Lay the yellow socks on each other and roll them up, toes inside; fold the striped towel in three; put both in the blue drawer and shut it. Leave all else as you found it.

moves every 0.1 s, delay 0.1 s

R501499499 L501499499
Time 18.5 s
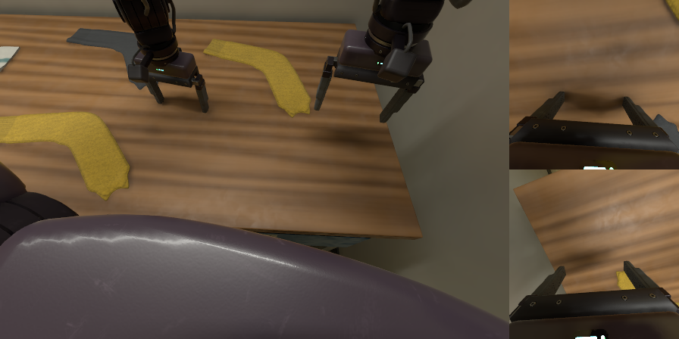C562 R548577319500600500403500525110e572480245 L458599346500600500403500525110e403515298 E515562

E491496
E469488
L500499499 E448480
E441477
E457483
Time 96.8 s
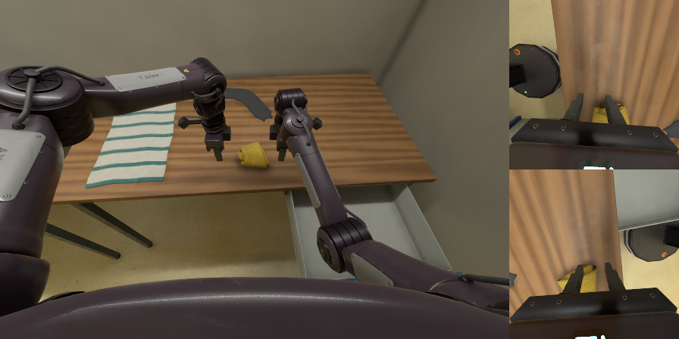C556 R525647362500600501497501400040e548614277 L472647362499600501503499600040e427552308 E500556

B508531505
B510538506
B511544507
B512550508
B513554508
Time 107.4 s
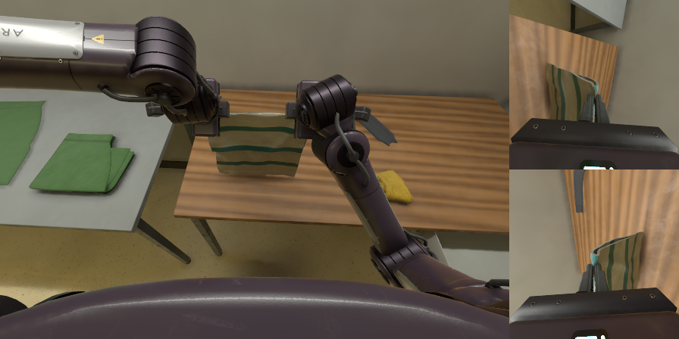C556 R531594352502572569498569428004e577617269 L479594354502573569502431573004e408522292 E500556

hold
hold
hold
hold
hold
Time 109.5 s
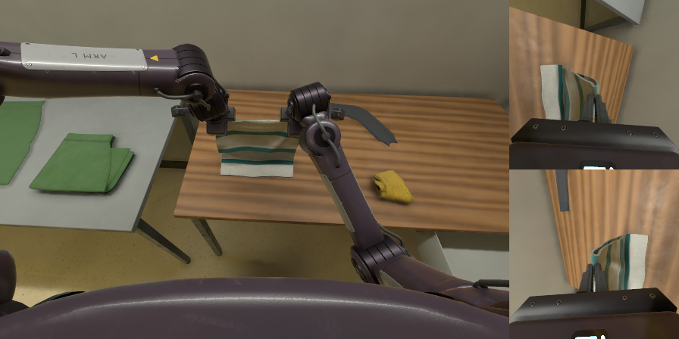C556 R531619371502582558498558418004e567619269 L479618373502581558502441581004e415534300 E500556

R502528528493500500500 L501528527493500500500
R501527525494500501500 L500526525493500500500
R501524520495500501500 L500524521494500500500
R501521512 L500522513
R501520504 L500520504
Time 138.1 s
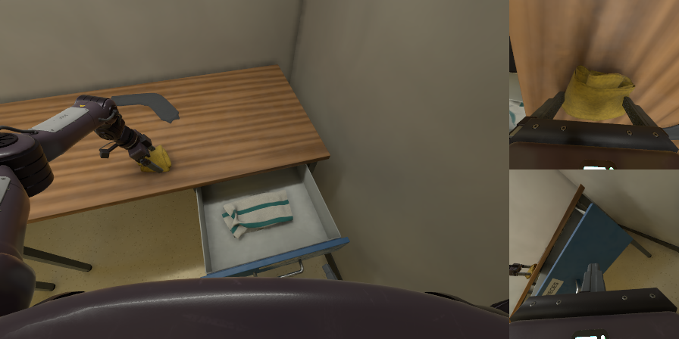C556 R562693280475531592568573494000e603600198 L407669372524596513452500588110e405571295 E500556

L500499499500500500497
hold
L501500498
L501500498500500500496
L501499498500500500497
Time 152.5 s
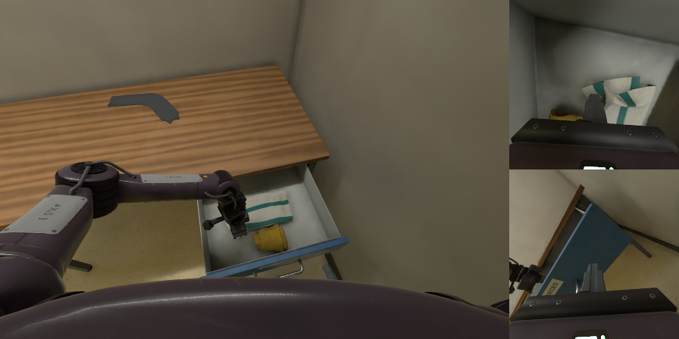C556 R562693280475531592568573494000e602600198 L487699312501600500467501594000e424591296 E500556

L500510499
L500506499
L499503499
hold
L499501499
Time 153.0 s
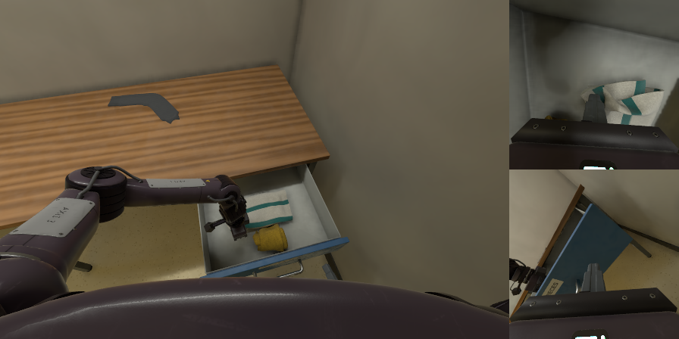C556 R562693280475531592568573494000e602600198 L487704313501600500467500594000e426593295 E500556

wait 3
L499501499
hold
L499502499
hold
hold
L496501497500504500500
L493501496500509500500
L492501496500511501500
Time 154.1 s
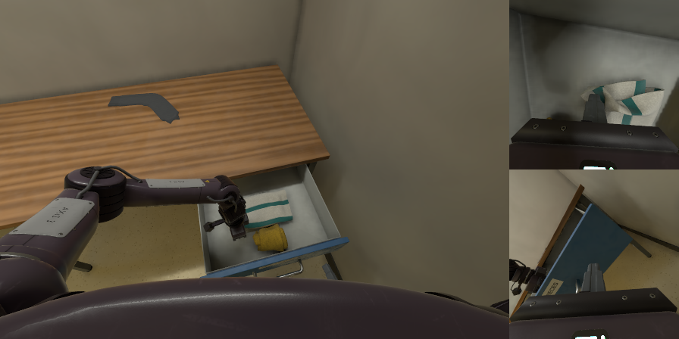C556 R562693280475531592568573494000e602600198 L486705312501600500471500596000e426593295 E500556

L492501496500512500500
L491502496500512500500
L491502496500511500500
L491501495500511500500
L491502495500512500500
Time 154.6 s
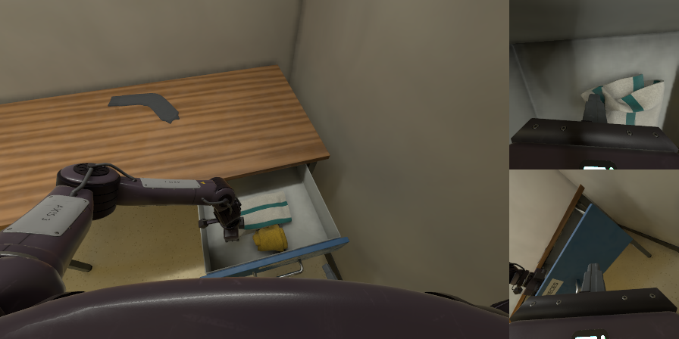C556 R562693280475531592568573494000e602600198 L482705311501600500493500600000e423591296 E500556

L492502496500512500500
L492502496500511501500
L493502497
L496502498499502500500
L497502498
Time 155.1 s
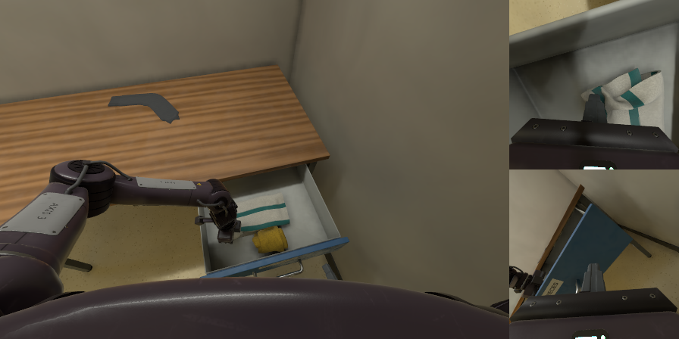C556 R562693280475531592568573494000e602600198 L479705309501600500509500600000e421589296 E500556

hold
L499499499500500500500
L499496499
L498493498
L498483498500500501500
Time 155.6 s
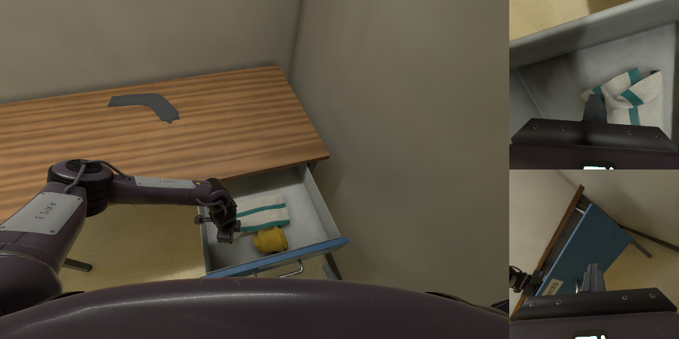C556 R562693280475531592568573494000e602600198 L479703309501600499510501600000e420588296 E500556

L499473500
L500467500
L499467499
L499474499
L500483499
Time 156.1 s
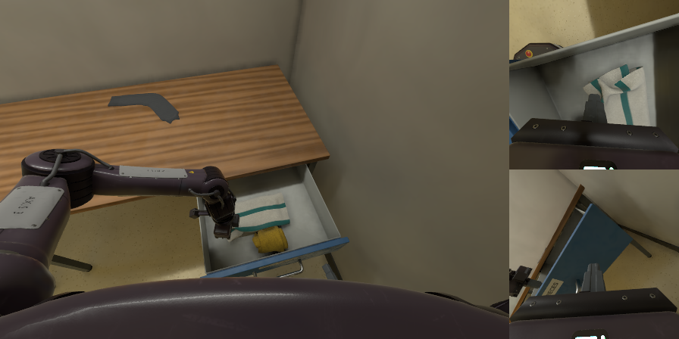C556 R562693280475531592568573494000e602600198 L479689309500600500510500600000e416583297 E500556

L500491499
hold
hold
hold
hold
L500500502501506500523e504495504
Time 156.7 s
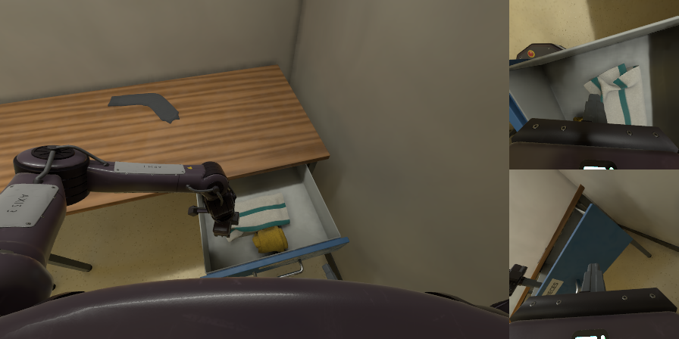C556 R562693280475531592568573494000e602600198 L479685309500600499510501600000e415581298 E500556

L500500506501515500500
L501501512502525501500
L502502516503534501500
L502505519503540502500
L502507520503543502500
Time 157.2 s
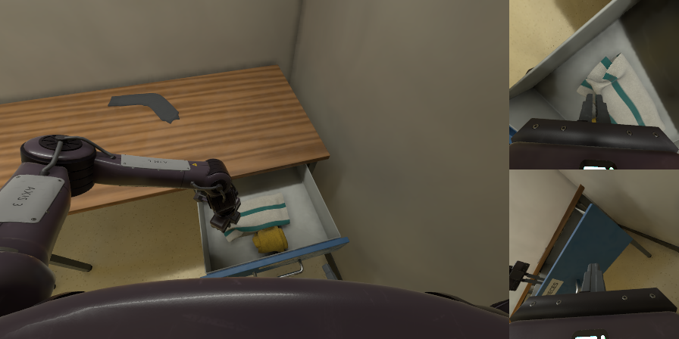C556 R562693280475531592568573494000e602600198 L480687315499600503552498586013e418577301 E500556

L501510519503543502500e519491510
L501513518503540503500
L501515515502531503500
L501516509501520502500
L500517504501510500500
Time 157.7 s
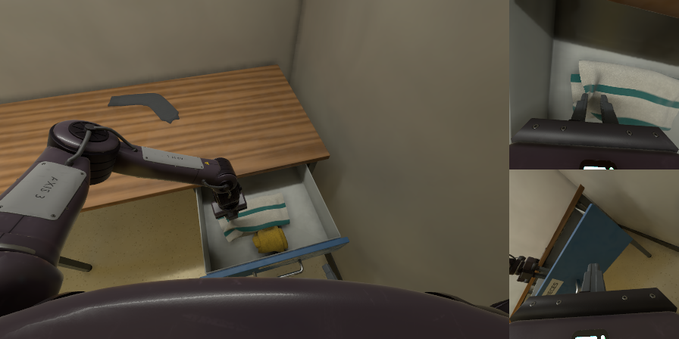C556 R562693280475531592568573494000e602600198 L481695325497600508596500529023e430575306 E500556

L499517500
L499516499500501500500
L500514499e502516494
L500511499
L499507499
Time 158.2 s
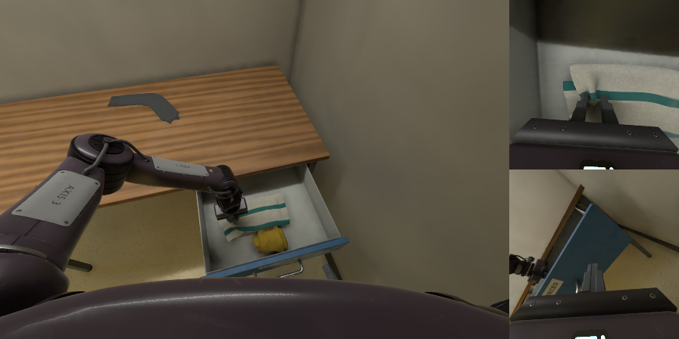C556 R562693280475531592568573494000e602600198 L481703326498600508597500526023e432581303 E500556

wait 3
L499501499
hold
L499501499
L499501500
hold
L499502499
L498502499501500500508
L496501499
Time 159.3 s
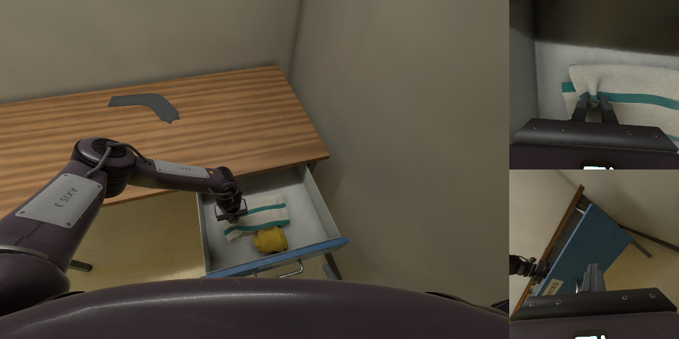C556 R562693280475531592568573494000e602600198 L481704326498600508597500526023e432582303 E500556

L494501498500499500516
L493502498
L494502497500500500513
L494501497
L495501498500500500508
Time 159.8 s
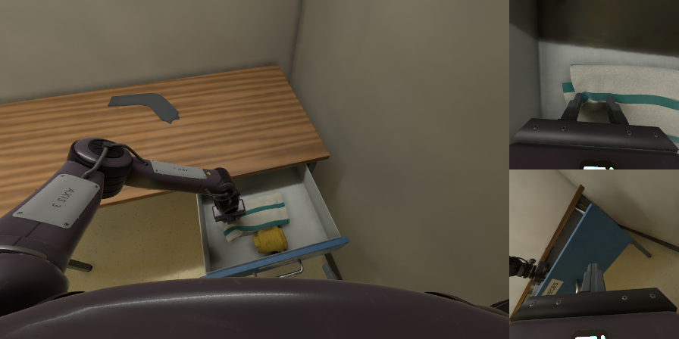C556 R562693280475531592568573494000e602600198 L479705325498600509596500526047e430582303 E500556

L494501498
L496501498
hold
hold
L499496499500500500500
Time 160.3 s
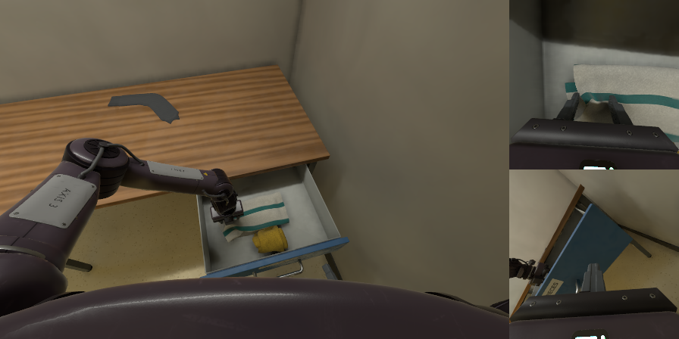C556 R562693280475531592568573494000e602600198 L477705325498600509596500526055e429582303 E500556

L498491499
L498482499
L498473499
L499467500
L500466499
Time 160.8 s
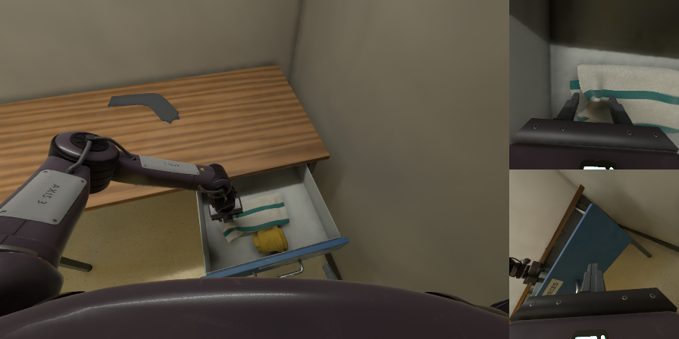C556 R562693280475531592568573494000e602600198 L477696325498600509597500526055e424575304 E500556

L500473499
L499483499
L499492499
hold
hold
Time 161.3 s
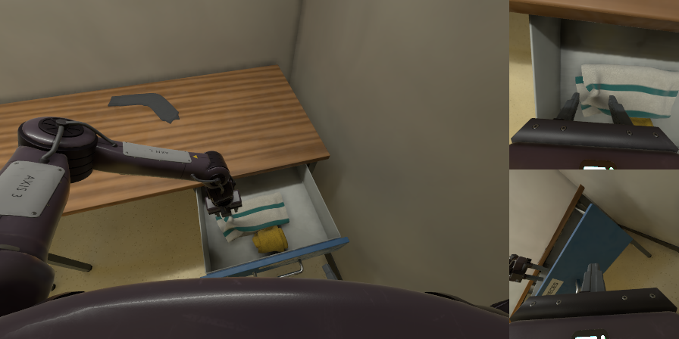C556 R562693280475531592568573494000e602600198 L477685325498600509596500526055e421571304 E500556

hold
L500492499
L500482498
L500469496e494480502
L500459494
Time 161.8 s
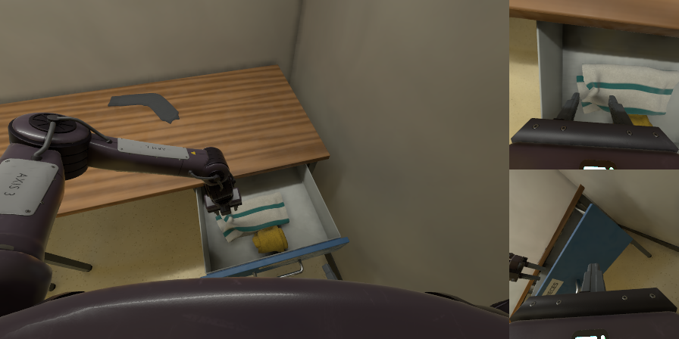C556 R562693280475531592568573494000e602600198 L477680324498600509596500526055e420569304 E500556

L494454493
L488455492
L480459492
L475465492
L478475493
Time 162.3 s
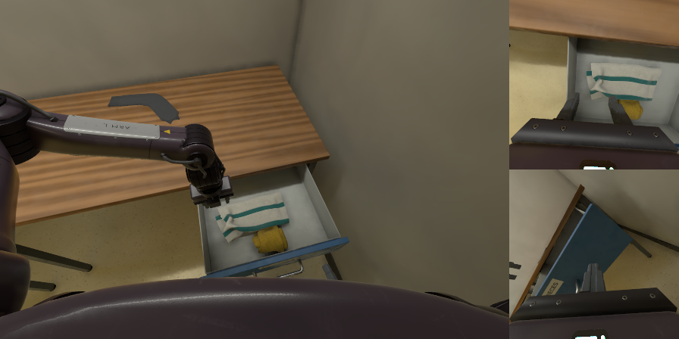C556 R562693280475531592568573494000e602600198 L470654320498600509596499526055e406553300 E500556

L485484495
L493492497
hold
L500500499
hold
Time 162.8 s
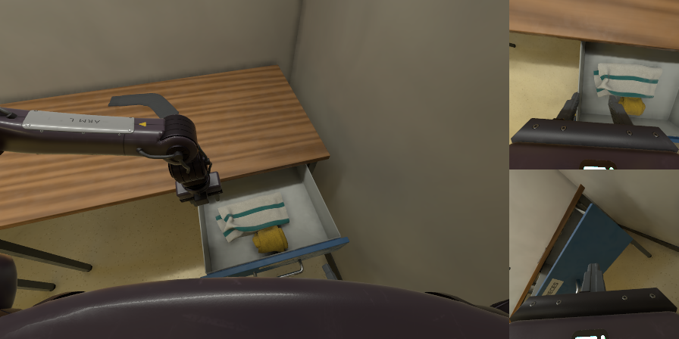C556 R562693280475531592568573494000e602600198 L466650319498600509596500526055e402550297 E500556

hold
hold
R499499502
R498499506
R496500512
R495500516
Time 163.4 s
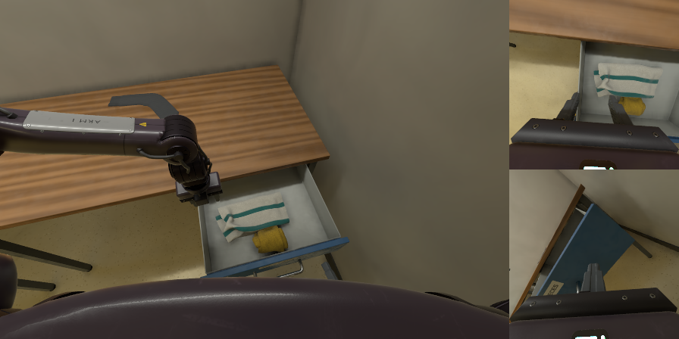C556 R561693282475531592568573494000e602601198 L466650319498600509596500526055e402550297 E500556

R494499520
R493499522
R492499528
R490499534
R488499540
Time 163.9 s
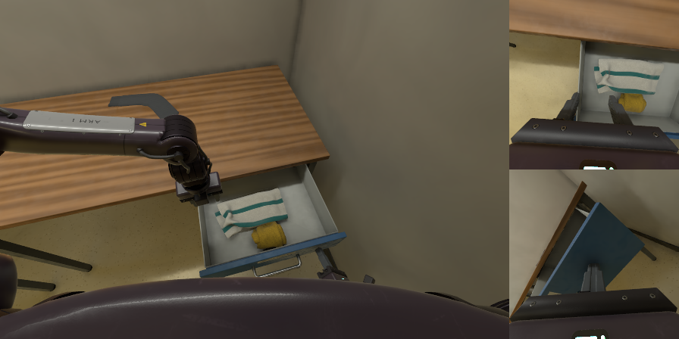C556 R557693296475531592568573494000e602605204 L466650319498600509596500526055e402550297 E500556

R487499543
R487499544501500500500
R487499544
R487499543
R487499543
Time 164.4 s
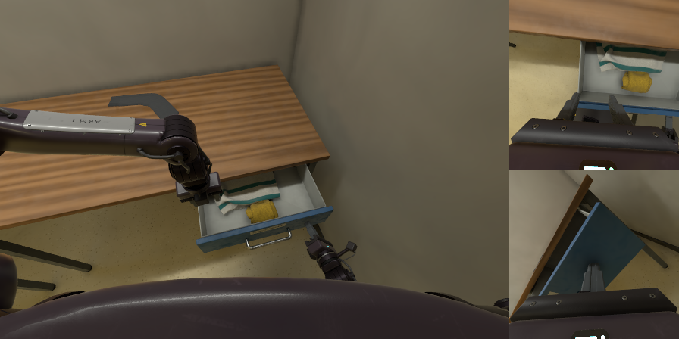C556 R550693322475531592568573494000e596615217 L466650319498600509596500526055e402550297 E500556

R486499543
R486499543
R487499540
R488499537
R490499533
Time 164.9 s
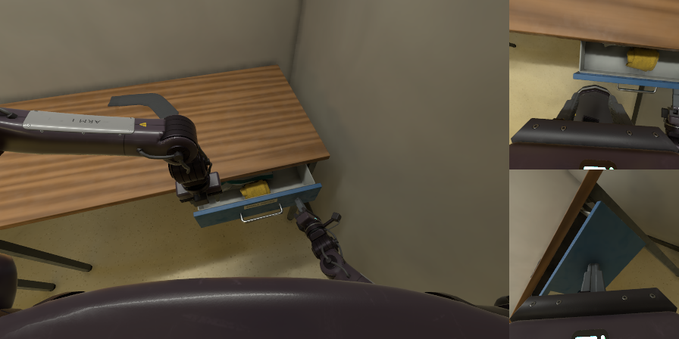C556 R544693345475531592568573494000e589621231 L466650319498600509596500526055e402550297 E500556

R491499529
R492499525
R493499522
R494499518
R495499515
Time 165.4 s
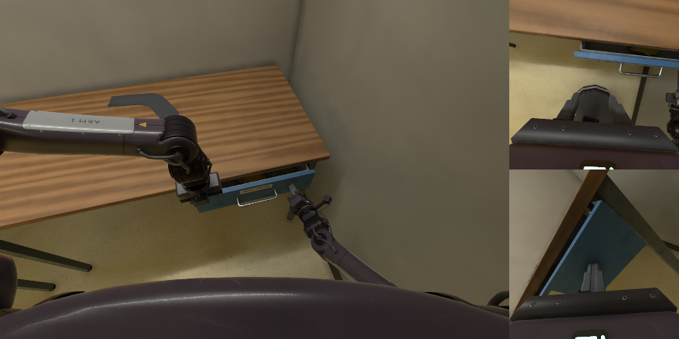C556 R540693359475531592568573494000e583623242 L466650319498600509596500526055e402550296 E500556

R496499512
R496499511
R497499509
R497499507
R498499505
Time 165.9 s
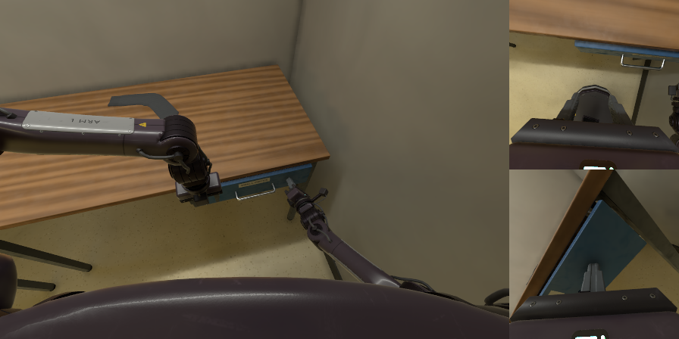C556 R539693364475531592568573494000e580623246 L466650319498600509596500526055e402550296 E500556

hold
R499499501
hold
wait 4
R499499500
R499499501
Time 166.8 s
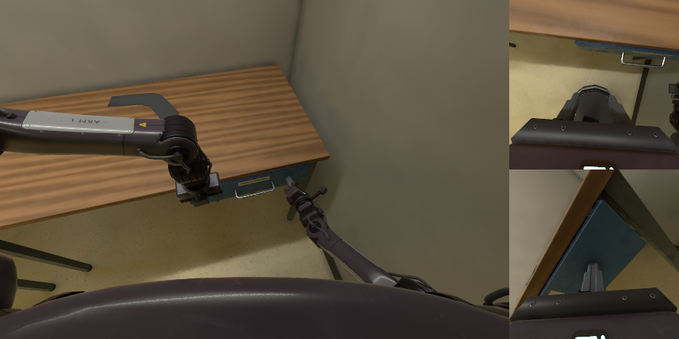C556 R538693366475531592568573494000e579623248 L466650319498600509596500526055e402550296 E500556

R499499501
R499499501
R499499502
R499499502
R499499502
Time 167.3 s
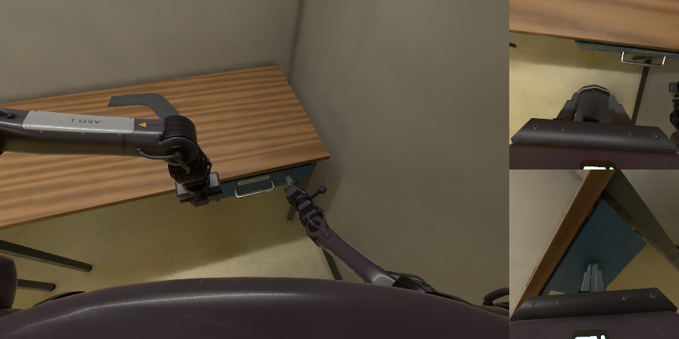C556 R538693367475531592568573494000e579623249 L466650319498600509596500526055e402550296 E500556

R499499501
R499499501
R498499502
R498499503
R498499504
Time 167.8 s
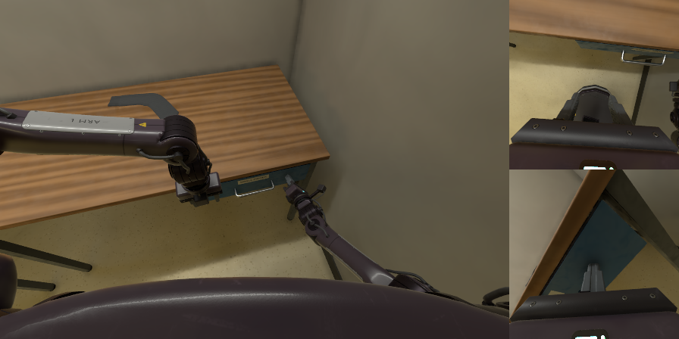C556 R538693368475531592568573494000e578623250 L466650319498600509596500526055e402550297 E500556

R500500500
R499499500
R499499500
hold
hold
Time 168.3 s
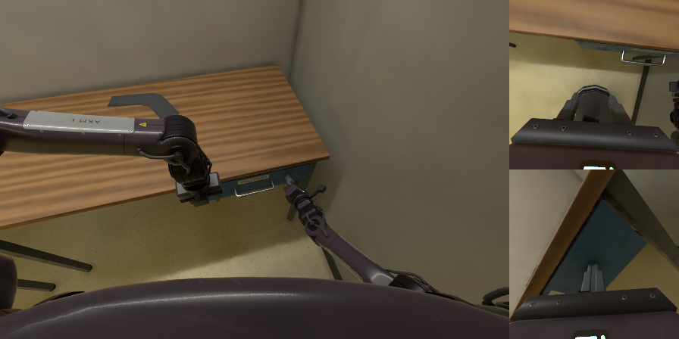C556 R538693368475531592568573494000e578623250 L466650319498600509596500526055e402550296 E500556

hold
R501499491
R504498480
R510495467
R513489459500500500540
R513484457500500500540
